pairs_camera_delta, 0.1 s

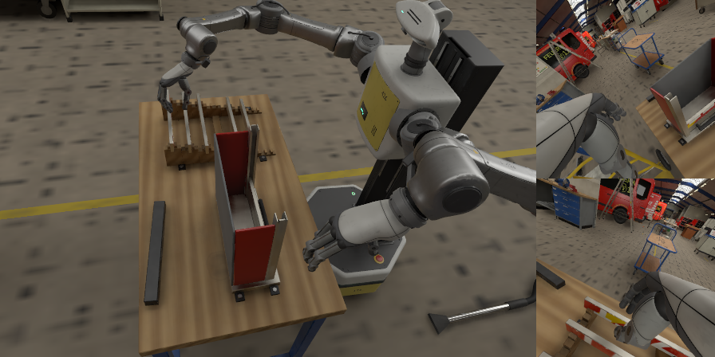R -308 -243 1195, -1 82 58, -96 15 -23, 30, tips 15 27 134, 25 74 135, 6 73 135, -12 74 131. L 135 132 651, -9 65 76, 98 -6 17, 104, tips 9 10 133, 25 -112 135, 6 -113 135, -11 -113 131. Base. Camera 970, 9 -65 -76

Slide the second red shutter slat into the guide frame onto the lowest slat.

R: position x=-32 y=-7 z=+20 rotation rx=-0.1 ry=-0.2 rz=+0.5 grip=+1 thumb thumb_x=+0 thumb_y=+0 thumb_z=+0 index index_x=+0 index_y=+0 index_z=+0 middle middle_x=+0 middle_y=+0 middle_z=+0 | L: position x=+0 y=+0 z=+0 rotation rx=+0.1 ry=+0.1 rz=+0.0
